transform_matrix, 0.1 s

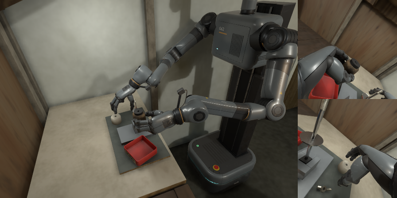R 732 -51 97, 17 1 -99, 99 2 17, 76, tips 17 0 124, 28 92 125, 6 92 125, -13 40 66. L 708 182 199, 52 -80 -29, -84 -55 0, 40, tips 16 -17 123, 26 -74 124, 6 -74 124, -14 -43 56. Base. Camera 855 707 653, -28 -78 -55, -92 38 -6
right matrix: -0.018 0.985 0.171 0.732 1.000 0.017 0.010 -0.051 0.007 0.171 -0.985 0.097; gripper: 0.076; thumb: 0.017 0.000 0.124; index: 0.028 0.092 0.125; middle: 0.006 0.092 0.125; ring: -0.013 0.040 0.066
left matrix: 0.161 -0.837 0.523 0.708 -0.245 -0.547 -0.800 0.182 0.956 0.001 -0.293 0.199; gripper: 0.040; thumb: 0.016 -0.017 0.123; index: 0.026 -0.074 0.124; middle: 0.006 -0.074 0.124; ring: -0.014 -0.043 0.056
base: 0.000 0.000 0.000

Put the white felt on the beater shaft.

right matrix: -0.005 0.969 0.247 0.761 1.000 0.002 0.011 -0.062 0.011 0.247 -0.969 0.094; middle: 0.006 0.093 0.125
left matrix: 0.168 -0.822 0.544 0.710 -0.241 -0.569 -0.786 0.196 0.956 0.001 -0.294 0.183; gripper: 0.025; thumb: 0.017 -0.032 0.121; index: 0.027 -0.068 0.123; middle: 0.005 -0.065 0.121; ring: -0.013 -0.043 0.056
